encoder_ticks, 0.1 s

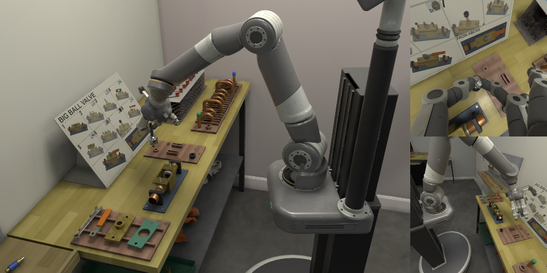R joints 23 17 1 109 -42 37 130, 596 -302 163, 29 -42 -86, -74 -66 8, 6, tips 0 -17 175, 30 102 174, 0 12 177, -30 101 174. Torso joints 666. Base. Camera 306 1044 932, 5 -85 -52, -100 -3 -4
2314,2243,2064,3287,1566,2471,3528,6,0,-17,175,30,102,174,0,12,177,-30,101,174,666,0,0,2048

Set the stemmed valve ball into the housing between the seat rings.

2393,2174,2141,3373,1688,2384,3315,0,0,4,165,30,103,173,0,-20,159,-30,98,175,666,0,0,2048
